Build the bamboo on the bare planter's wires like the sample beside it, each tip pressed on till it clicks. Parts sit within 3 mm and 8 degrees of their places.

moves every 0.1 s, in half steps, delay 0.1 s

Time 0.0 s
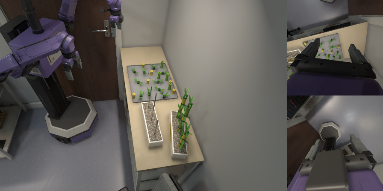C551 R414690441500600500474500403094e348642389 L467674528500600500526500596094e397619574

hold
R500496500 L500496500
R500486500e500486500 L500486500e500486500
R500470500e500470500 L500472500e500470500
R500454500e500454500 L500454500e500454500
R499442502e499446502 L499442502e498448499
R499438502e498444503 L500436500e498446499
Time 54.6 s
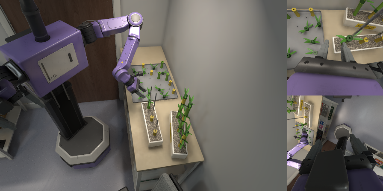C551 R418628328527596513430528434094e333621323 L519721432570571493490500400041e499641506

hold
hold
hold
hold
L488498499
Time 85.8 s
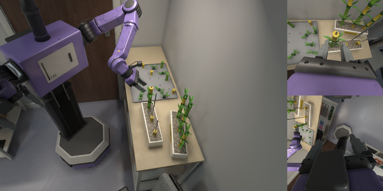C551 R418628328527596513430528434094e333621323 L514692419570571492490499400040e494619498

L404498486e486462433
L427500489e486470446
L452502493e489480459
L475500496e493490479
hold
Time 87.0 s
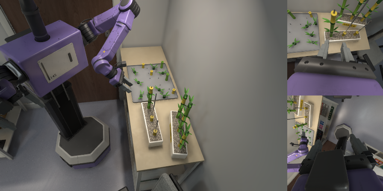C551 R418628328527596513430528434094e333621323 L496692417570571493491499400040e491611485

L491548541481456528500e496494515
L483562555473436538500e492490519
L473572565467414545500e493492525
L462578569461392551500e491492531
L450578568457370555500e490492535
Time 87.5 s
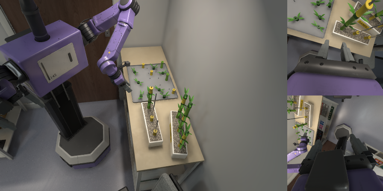C551 R418628328527595513430528434094e333621323 L493704428550586505536485408040e490610489

L442574559454350556500e488492541
L438564543456330557500e487494546
L443552524456312557500e486496550
L458538503457296558500e484496553
L481524482461286561500e483498555
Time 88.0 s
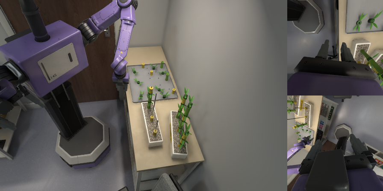C551 R418628328527595513430528434094e333621323 L481719438500600502600500508040e488608497

L513512470462278562500e481502557
L549502467464274563500e481504557
L584498477465276564500e481506557
L614496497463282565500e480508555
L634496523461290563500e480510552
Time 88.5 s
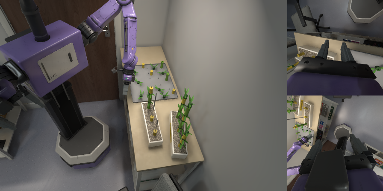C551 R418628328527595513430528434094e333621323 L488721433489589455477542588040e484608509

L642498552457300558500e480510548
L640502578455314551500e483510542
L628506599457332542500e483508535
L609508610459352534500e484508531
L587510610465372526500e486508525
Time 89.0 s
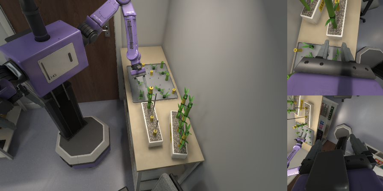C551 R418628328527595513430528434094e333621323 L517722446535575443406523473040e480611520

L566510601470394520500e490506520
L547510587476416512500e495504514
L529506563482442507500e497502508
L515504537490466503500e498502506
hold
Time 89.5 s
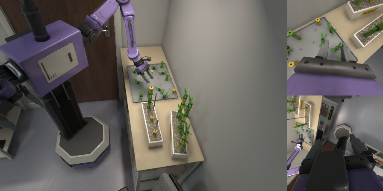C551 R418628328527596513430528434094e333621323 L529724466559571461445501417040e478613525

hold
hold
hold
L500500500
L504500501
L513500503e503496492
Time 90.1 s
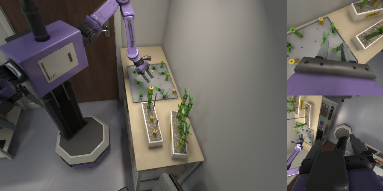C551 R418628328527596513430528434094e333621323 L530724467560571463448500415040e478613525

L531500506e508496486
L557498509e516494477
L576502513e520504478
L583508514e523518487
L576524513e526536500
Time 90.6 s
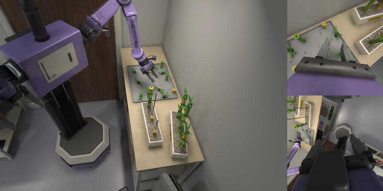C551 R418628328527595513430528434094e333621323 L540724468560571463448500415040e480612522

L557546509500502500500e529556508
L535568507
L515584504
L505582504
L499566502
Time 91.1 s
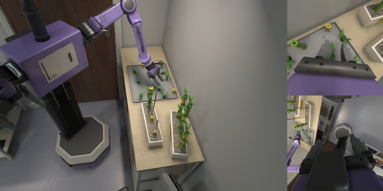C551 R418628328527596513430528434094e333621323 L550736469560571462447500415040e486625523

L499544502
hold
hold
hold
hold
L498510499
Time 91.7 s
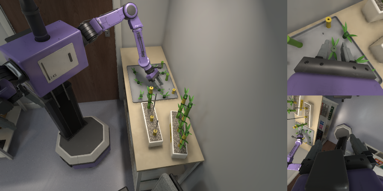C551 R418628328527596513430528434094e333621323 L550744470560571463447500415040e488634525

L498520499500498500500
L497534500
L497540500
L499540502
L499532502
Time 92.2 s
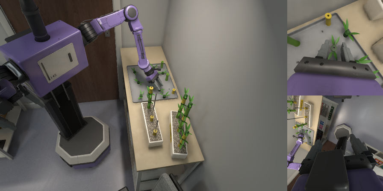C551 R418628328527596513430528434094e333621323 L549749470560571463448500415040e489638525

L499520502
hold
hold
L501498498500500500477
hold
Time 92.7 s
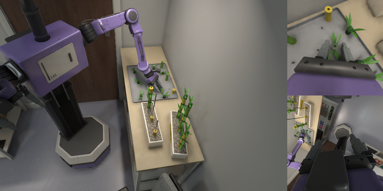C551 R418628328527596513430528434094e333621323 L549753470560571463448500415040e490642525

hold
L500500500
hold
L499500502500500500494
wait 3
L500488500
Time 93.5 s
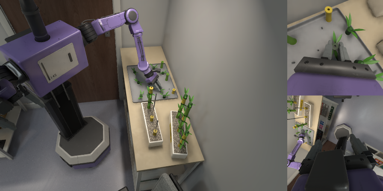C551 R418628328527596513430528434094e333621323 L549753470560571463448500415022e490642525

L500474497
L493456492500498500500
L484444485500492500500
L463438469500484500500
L441440452500476500500
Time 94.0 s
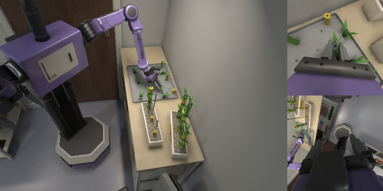C551 R418628328527596513430528434094e333621323 L548745468561571464450500414022e489636524

L422448437500470500500
L410456427502466501500
L403466420502466501500e529468401
L401472416502468501500e530482389
L405478411500470500500e529494381
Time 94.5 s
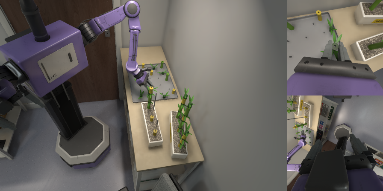C551 R418628328527596513430528434094e333621323 L530735454568571479471500404022e493623509

L407482408500472500500e522504373
L412484401500474500500e515510370
L417484395500478500500e507512371
L426480387500484500500e498512379
L437476383499488502500e487508389
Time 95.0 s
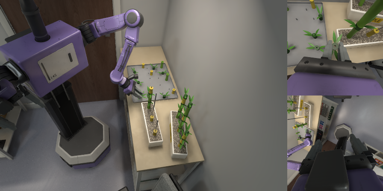C551 R418628328527596513430528434094e333621323 L511731433571571493490500400022e497623481

L456466377
L477456376
L502442380500502500500
L523430389500504500500
L541420398500506500500
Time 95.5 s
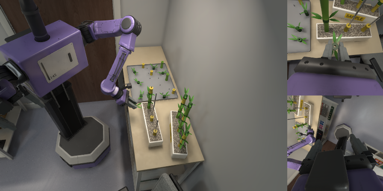C551 R418628327527596513430528434094e333621323 L504722407570571496494501400022e494624462

L554414408497506500500
L565414413497506500500
L574414418498506499500
L580422420
L584432421
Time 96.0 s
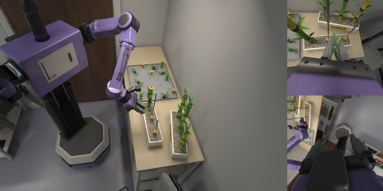C551 R418628328527596513430528434094e333621323 L517704387570571493490500400022e491619460

L583454425
L576474435
L561494451
L541504466
L523506483498500499500
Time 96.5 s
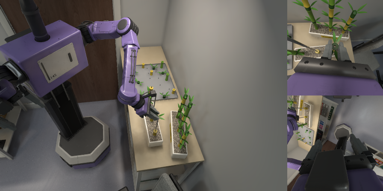C551 R418628327527596513430528434094e333621323 L533696373570571493490500401022e490623454

hold
L503502500
L500502500
hold
L500502500
L500508500
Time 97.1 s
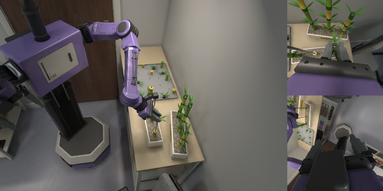C551 R418628328527596513430528434094e333621323 L535697371570571493490500401022e490625452

L499514502
L499524502
L499534502
L500556500
L500578500
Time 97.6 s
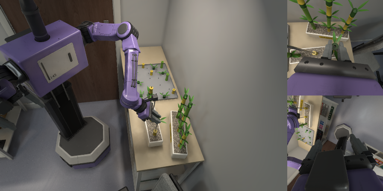C551 R418628328527596513430528434094e333621323 L535701371570571493490500401022e490627451

L500598500
L500606500
L500596500500500500500
L500580500
L499556502
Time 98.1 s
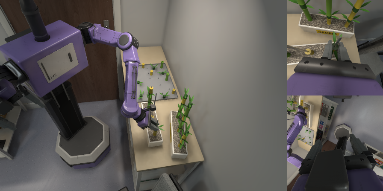C551 R418628328527596513430528434094e333621323 L535722371570571493490500401022e491638447

L499538502500500500519
L500520500
hold
hold
hold
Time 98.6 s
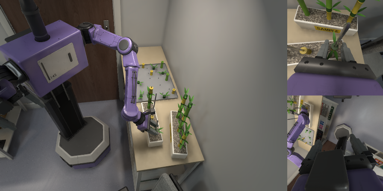C551 R418628328527596513430528434094e333621323 L535728371570571493490500401041e490644445

hold
L488498503
L474498505
L455496508e495478496
L448498515e496474499
L458498525
L476500537
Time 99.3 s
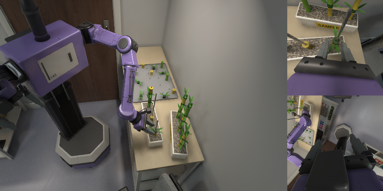C551 R418628328527596513430528434094e333621323 L529728372570571493490500401041e490641445

L493498545
L502500547
L504500544
L505500536
L502500524
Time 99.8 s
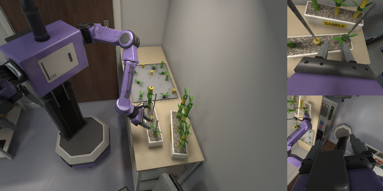C551 R418628328527596513430528434094e333621323 L526728381570571493490500401041e492636450

hold
L500500503
hold
hold
L488498499
L477494500
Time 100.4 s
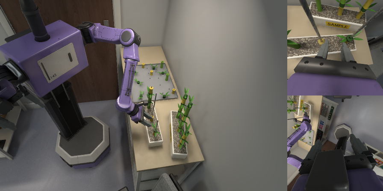C551 R418628328527596513430528434094e333621323 L526728384570571493490500401041e493636452

L470492502500498500500
L470494510
L474498530500494500500
L476502557500492500500
L479506590500490500500
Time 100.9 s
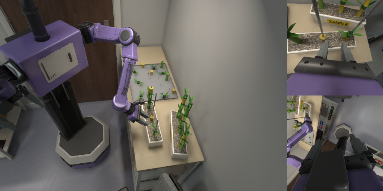C551 R418628327527595513430528434094e333621323 L521727386570571494491500400041e493634452

L479510612500490500500
L480512626500488500500
L484512632500486500500
L487514634500486500500
L487516634502484501500e511484567
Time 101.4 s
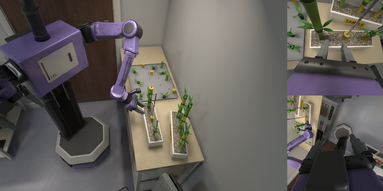C551 R418628328527595513430528434094e333621323 L517729408571571499499500400041e496629464

L493516633502482501500e508486567
L495516633502480501500e505490565
L507516632500478500500
L518516630500474500500
L529516629501474498500
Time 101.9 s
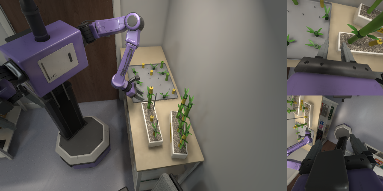C551 R418628328527595513430528434094e333621323 L516732437570571508512500401041e498626479

L535514628503476500500
L539512626503480500500
L540510627500484500500e480492598
L539508629500486500500
L535508631500488500500
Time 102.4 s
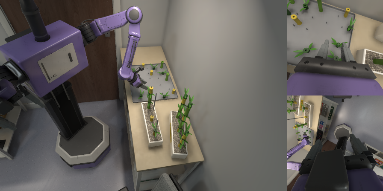C551 R418628328527595513430528434094e333621323 L523735465568571520528500404041e497626499

L532510629500490500500
L532510629501490498500e463486570
L532512629501490498500e467484553
L532512626503490500500
L529514613502492501500
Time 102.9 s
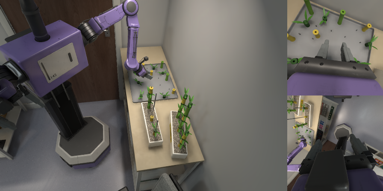C551 R418628328527595513430528434094e333621323 L531737493566571525535499406041e489624517

L522516596500492500500
L516516571500494500500
L510514549501494498500
L505508526
hold
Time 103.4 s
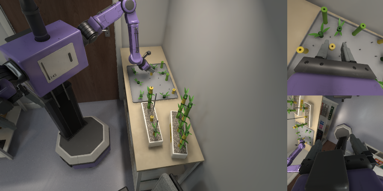C551 R418628328527596513430528434094e333621323 L536741512564571528540500408041e486623523

hold
hold
hold
L500508500
L500518500
L500530500
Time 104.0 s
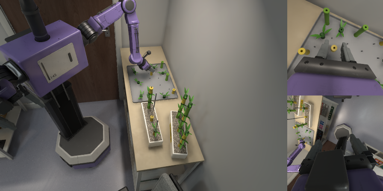C551 R418628328527596513430528434094e333621323 L536741513564571529541500409041e486624524

L500536500
L500534500
L500528500
L497518500
hold
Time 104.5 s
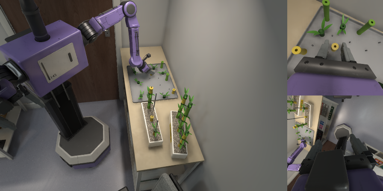C551 R418628328527596513430528434094e333621323 L536748513564571529541500409041e487632527

hold
L501500498500500500476
hold
L500500500
hold
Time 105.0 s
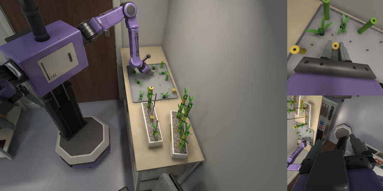C551 R418628328527596513430528434094e333621323 L536749513564571529541500409021e487633527

hold
L500500500500500500495
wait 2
L500488500500500500504
L500476500
L498466493
L495464484
L489458459
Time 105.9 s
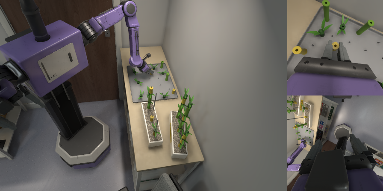C551 R418628328527596513430528434094e333621323 L536746513565571529541500409021e486629526

L486450433500498500500e506462466
L480444408500496500500
L475442395
L473442385500496500500
L472442382
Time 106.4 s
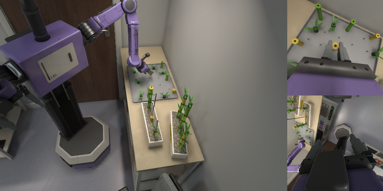C551 R418628328527596513430528434094e333621323 L532735499564571530543500410021e487622519

L472444382e518478441
L472446382e517476432
L471448381e516478427
L470450378499502502500e513480424
L470452378499506502500
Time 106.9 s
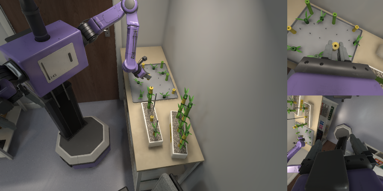C551 R418628328527596513430528434094e333621323 L526723473564570531544500410021e491617506

L470454378499510502500
L470456378500514500500
L472460377500516500500
L472464377500520500500
L474464374499524502500
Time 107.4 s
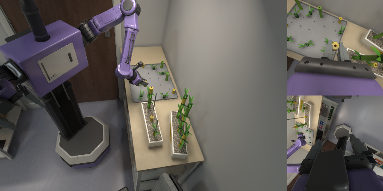C551 R418628328527596513430528434094e333621323 L519713447566571527537500407021e492613489

L478466374499528502500
L484466374497530500500
L491468374498530499500
L501466372498532499500
L511464375500530500500
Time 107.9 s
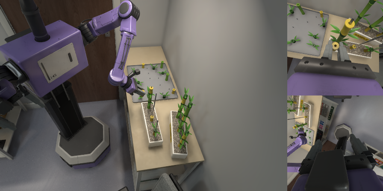C551 R418628328527596513430528434094e333621323 L515706419569571513519500402021e490611474

L523460376500526500500e486500449
L535458380500522500500e487504452
L546456382498520499500e488508453
L555458386497516500500
L563462392498514499500
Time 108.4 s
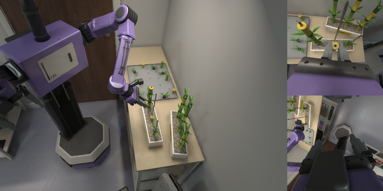C551 R418628328527596513430528434094e333621323 L519697393570571501500501400021e488612462

L565474406498512499500
L564486423498510499500
L554496446498508499500
L543502468
L527504485
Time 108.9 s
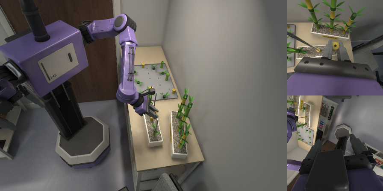C551 R418628327527596513430528434094e333621323 L531693373570571495492500400021e487619452

hold
hold
hold
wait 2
L502506501
L502514501500502500500
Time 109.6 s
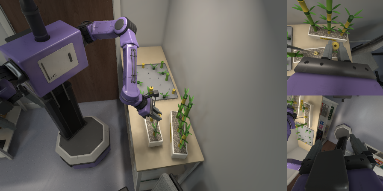C551 R418628328527596513430528434094e333621323 L535693371570571493491500400021e487621451

L500524500
L499532502
L499548502
L500566500
L500586500
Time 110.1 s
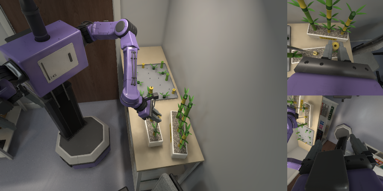C551 R418628328527596513430528434094e333621323 L535699371570571493490500401021e488623450

L500596500
L499588502
L500572500
L500550500
L499534502500500500515
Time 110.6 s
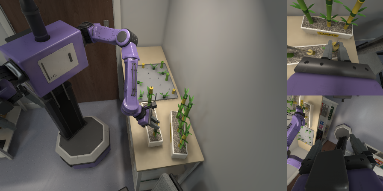C551 R418628327527596513430528434094e333621323 L535717371570571493490500401021e489634446

L499518502
hold
L500502500
hold
hold
L489496501
